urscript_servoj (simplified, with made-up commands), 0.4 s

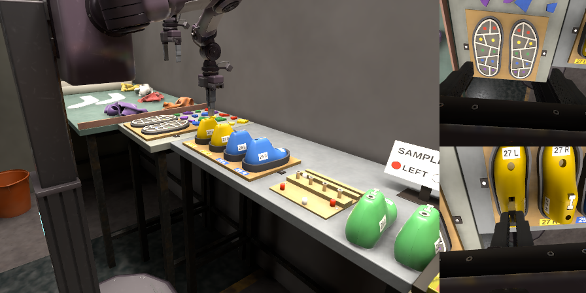R joints 102 -3 -115 76 -67 18 -11, 488 55 163, 0 -1 -100, 2 -100 1, 9. L joints 144 51 -142 98 -79 29 125, 482 359 328, 0 0 -100, 0 -100 0, 110. Torso joints 870. Base. Camera -178 -926 430, 55 76 -35, 81 -59 0
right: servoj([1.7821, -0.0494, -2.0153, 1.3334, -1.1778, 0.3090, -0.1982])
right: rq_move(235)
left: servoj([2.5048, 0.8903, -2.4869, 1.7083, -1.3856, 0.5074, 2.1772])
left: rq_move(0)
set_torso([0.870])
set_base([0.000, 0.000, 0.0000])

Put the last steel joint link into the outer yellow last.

right: servoj([1.7622, -0.0642, -2.0290, 1.3098, -1.1671, 0.3058, -0.2097])
right: rq_move(255)
set_base([0.000, 0.000, 0.0001])
